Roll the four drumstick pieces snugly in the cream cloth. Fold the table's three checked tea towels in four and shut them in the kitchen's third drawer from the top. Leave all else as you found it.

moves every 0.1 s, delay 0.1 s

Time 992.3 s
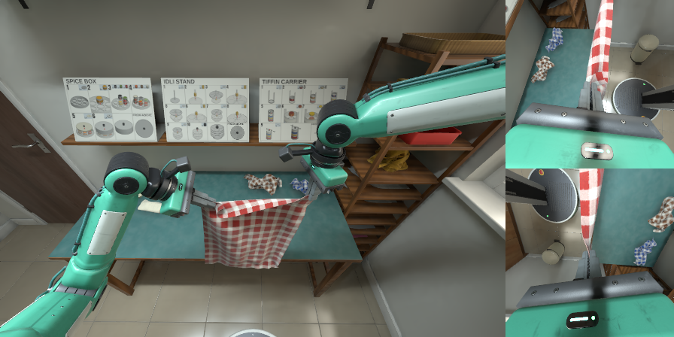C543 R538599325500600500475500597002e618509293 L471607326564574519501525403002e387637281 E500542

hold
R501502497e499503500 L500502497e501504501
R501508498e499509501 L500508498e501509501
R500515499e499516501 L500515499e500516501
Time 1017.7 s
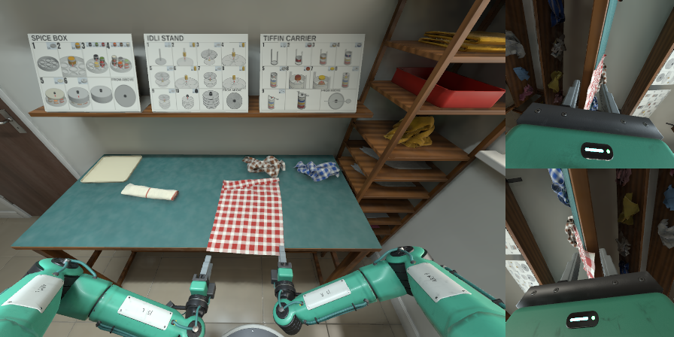C543 R527686327506521598499598479039e604631290 L457684318506521598501402521039e375626283 E500542

hold
R500499500500500500461
hold
hold
hold
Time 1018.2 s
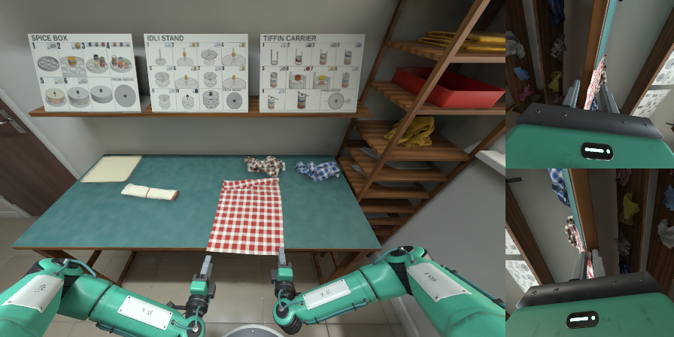C543 R526685328506520598498598480004e604630290 L457684318506521598501402521039e375626283 E500542

hold
hold
hold
R502503496
R504503493e506503491
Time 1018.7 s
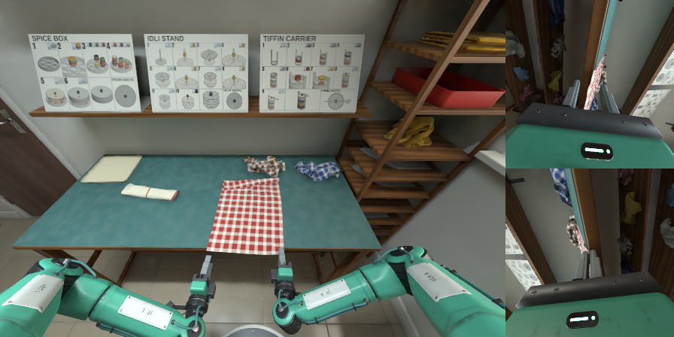C543 R526685328506519598498598481004e604631290 L457684319506521598501402521039e376626284 E500542

R505503491e509505487
R506502489e508505487
R506501489
R506501490
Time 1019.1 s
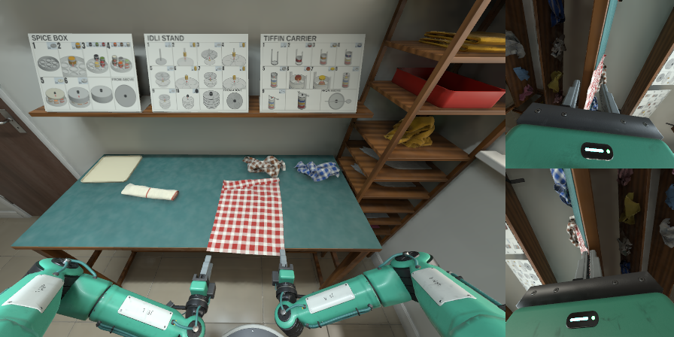C543 R528685324506521598499598479002e607632285 L457684318506521598501402521039e375626283 E500542

R503499495
hold
hold
hold
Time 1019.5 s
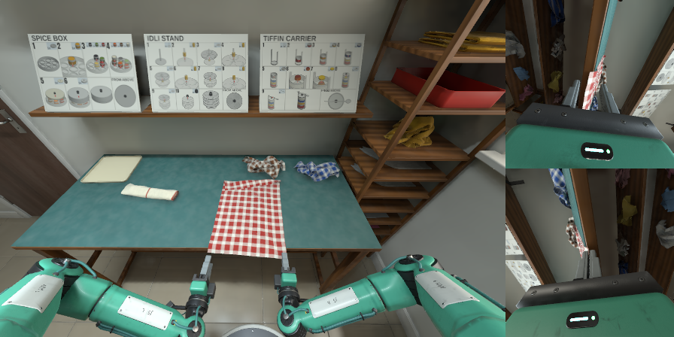C543 R529685323506521598499598479002e608632285 L457684318506521598501402521039e375626283 E500542

L498501507
L496502514500500500497
L497502517
L499501516
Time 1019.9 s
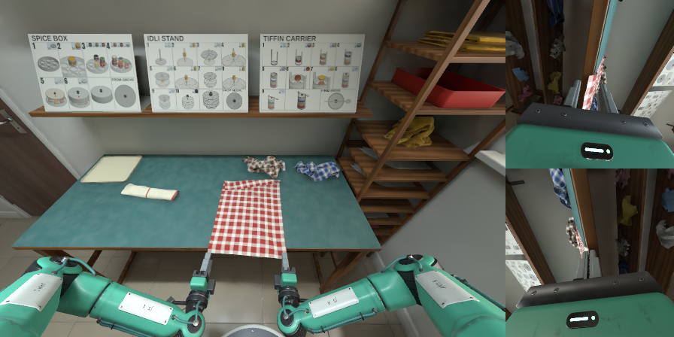C543 R529685323506521598499598479002e608632285 L455685323506521598501402521036e375624284 E500542

L501500516
L501500515
L501500509
hold
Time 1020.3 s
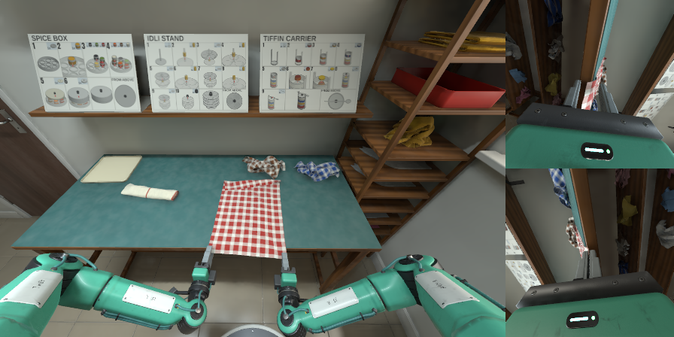C543 R529685323506521598499598479002e608632285 L456686329506521598501402521036e375624286 E500542

hold
hold
L500499499500500500464
hold
hold
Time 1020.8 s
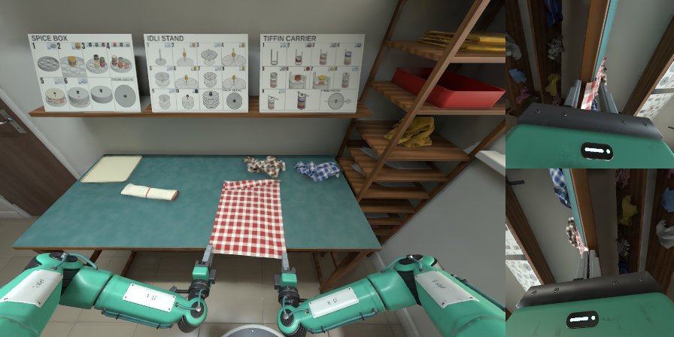C543 R529685323506521598499598479002e608632285 L456686329506521598501402521013e375623286 E500542

hold
hold
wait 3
R500498499 L500501498
R500493499499500500500 L501496498498501500500e498495504
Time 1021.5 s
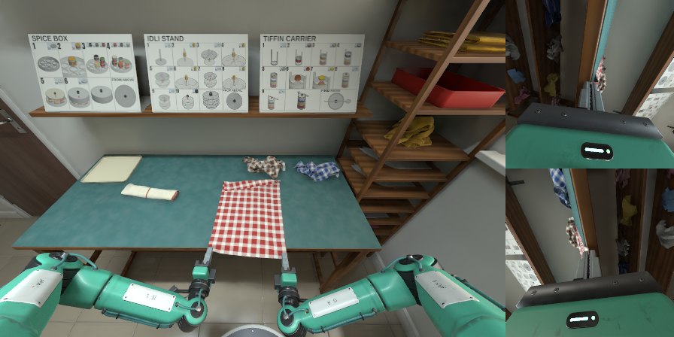C543 R529685323506521598499598479002e608632285 L456685330506520598501402520002e375623286 E500542

R500488499498501500500 L501490497497501500500e495491505
R500485499498501500500 L501484497498501500500
R500483499497501500500 L501482499497501500500
R500476505494501500500 L500475505494500501500
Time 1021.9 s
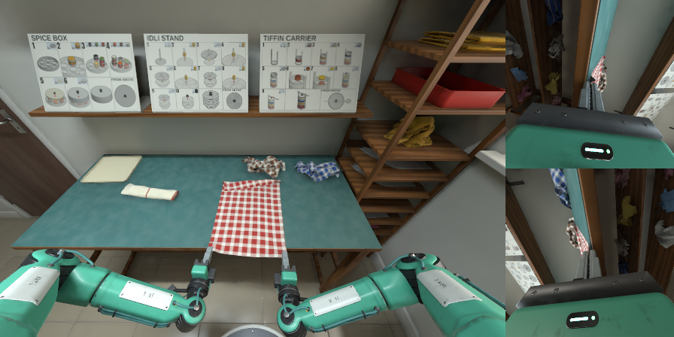C543 R529680323507524597498597476002e610630285 L456681329507524597501403524002e372620287 E500542

R500469512489500501500 L500468510490500501500e487475509
R499465516487499501500 L501464513487499501500e487471512
R500464515487499501500 L501464514487499500500e488471511
R500464515487499501500 L500464513487499500500e490471511
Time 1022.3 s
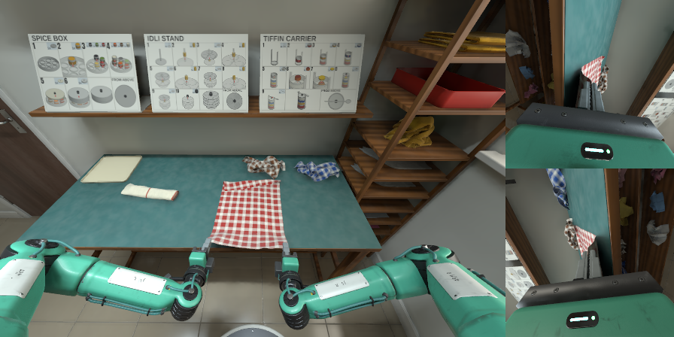C543 R529668328506539592498592461002e615622290 L456668333506539592503408539002e367609291 E500542

R500464515487499501500 L501463512487499501500
R499464515487500500500e508474517 L501463513487499501500
R499463515487500500500e506473518 L501464513487499500500
R499463515487499501500e505473516 L500464513487499500500
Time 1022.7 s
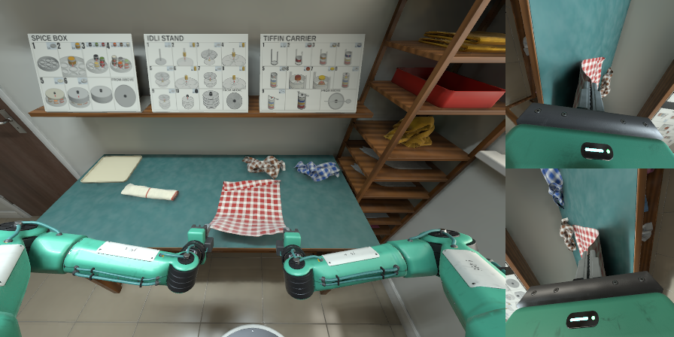C543 R529653335505556583497583444002e618611297 L456653339505555583503417555002e364596296 E500542

R500464514487499501500e505473514 L500463513486499501500
R501461514486499501500 L501460512486499501500
R502458514486499500500 L502457511486499500500
R502457513486499500500 L503456511486499500500
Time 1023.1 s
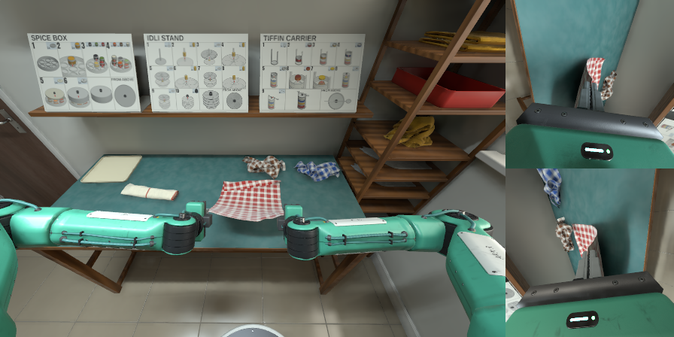C543 R529637342503571570497570429002e620599302 L457637345503571571503429571002e363583301 E500542

R501457513486500500500 L502455511485499500500
R502457513485500500500 L502455511485499500500e506467512
R502457513485499501500 L502455511485499500500e508467512
R502457513486499501500 L502456511486499500500e508469511
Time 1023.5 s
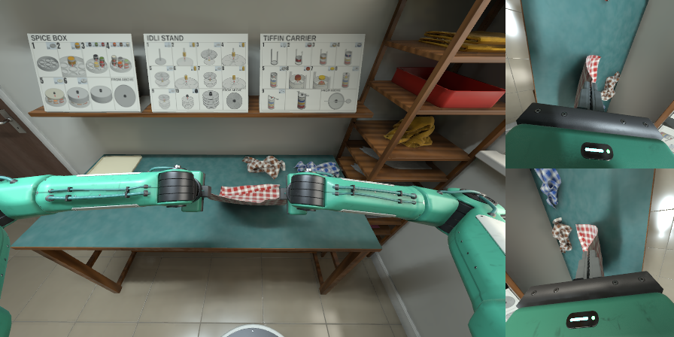C543 R530619348502584554498554416002e619587308 L458618350502584554502446584002e366569305 E500542

R502457513486500500500e492470514 L502456511486499500500e510474511
R502457513485500500500e493460514 L502456511486499500500e512477513
R501456513485499500500e494453511 L502455511485499500500e516476512
R502457513486499500500e494453509 L502456511486500500500
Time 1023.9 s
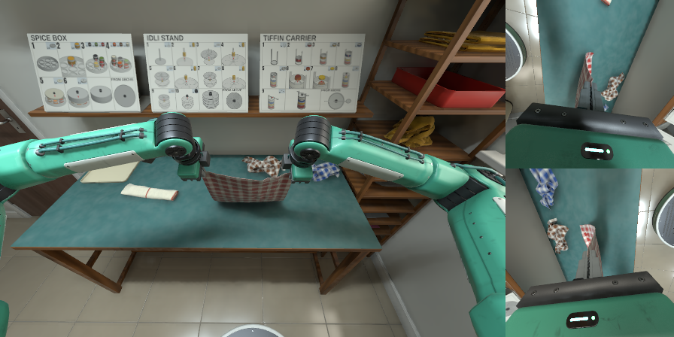C543 R530601354501594535498535406002e617571313 L458599355501593536501464593002e370557310 E500542

R502459512487499501500 L502458510487500500500
R501473506492500501500e495470503 L501473505492500500500
R500490501e499480500
hold
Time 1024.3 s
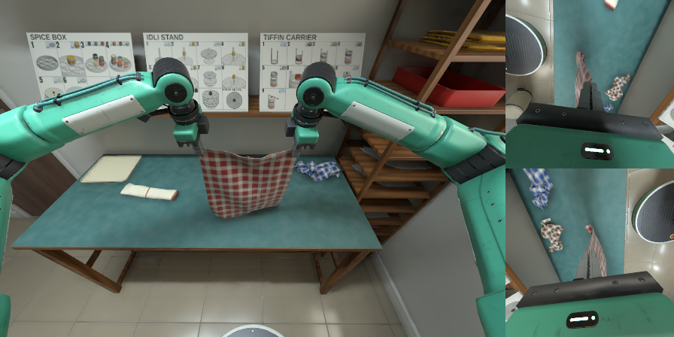C543 R531588358500598521499521402002e615557314 L459586359501598521501479598002e375552312 E500542

hold
hold
L500499500
R500495499e499497501 L500494499e503496502
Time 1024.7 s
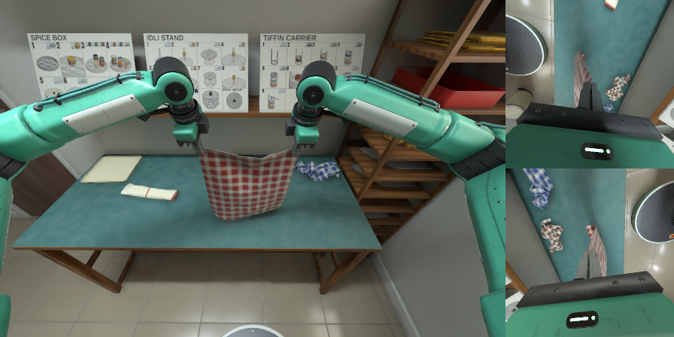C543 R531587358500598521499521402002e615557315 L459586359501598521501479598002e375552313 E500542

R500487499e499489501 L500486499e502488502
R500478498e499480501 L500478498e502480502
R500473497e499475501 L500474498499500500500e502476502
R500470498e498474501 L500470498e503474502
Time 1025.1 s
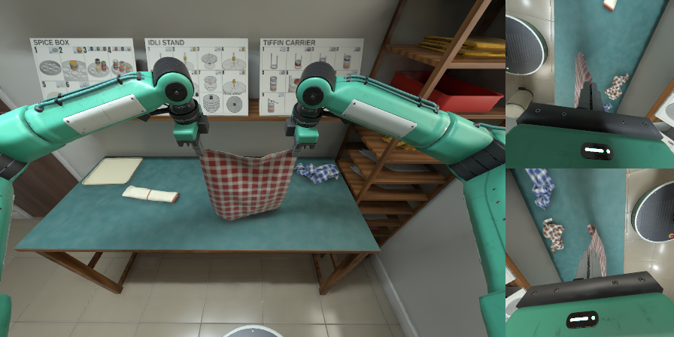C543 R531588358500598521499521402002e615556314 L459586359501598521501479598002e375551313 E500542

R501470499e498475501 L500470499e503474502
R501474499e498477501 L501474499e502476501
R500479499e499480501 L501479499e501481501
R500482499e499482501 L500482498e501482501
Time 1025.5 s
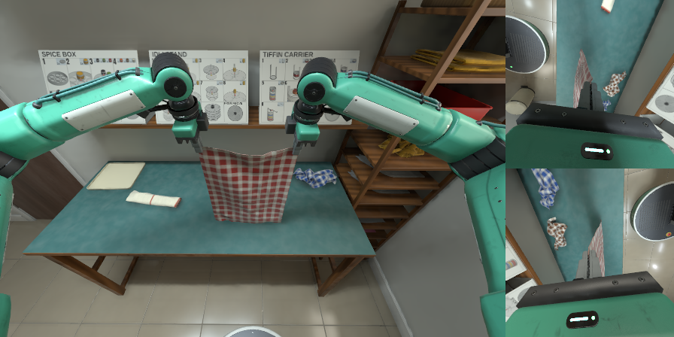C543 R531586358500598521499521402002e615555315 L459584359500598520501480598002e375550313 E500542

R500485499e499483501 L500486498e500484501
L500492499
L500498499
L500500499
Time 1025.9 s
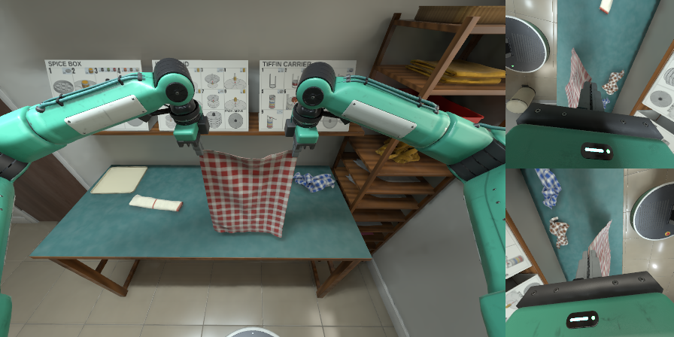C543 R531589358500598521499521402002e615558315 L459586359501598520501480598002e375553313 E500542

hold
hold
hold
hold
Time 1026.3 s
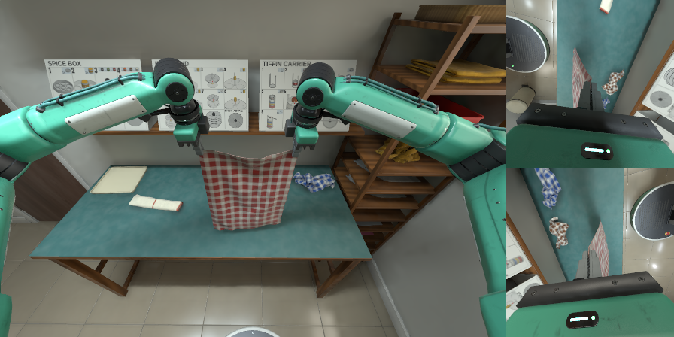C543 R531588358500598521499521402002e615558314 L459586359500598520501480598002e375553313 E500542

hold
hold
hold
hold
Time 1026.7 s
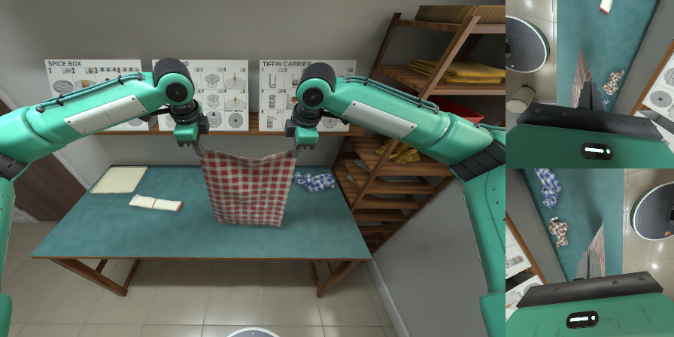C543 R531588358500598521499521402002e615558314 L459586359500598520501480598002e375553313 E500542

hold
hold
hold
hold
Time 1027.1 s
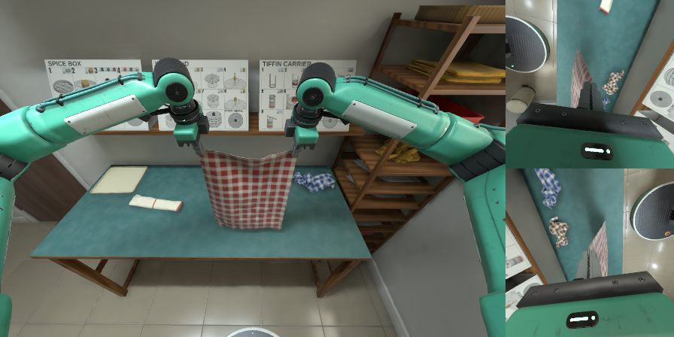C543 R531588358500598521499521402002e615558314 L459586359500598520501480598002e375553313 E500542

hold
hold
hold
hold
